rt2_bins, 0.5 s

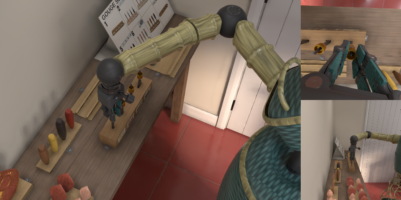R 664 91 160, 0 0 -100, -12 99 0, 18. Base. Camera -61 630 1497, 41 -41 -81, -68 -74 3

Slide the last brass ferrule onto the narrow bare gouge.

0 128 128 119 128 128 128 254 128 128 128
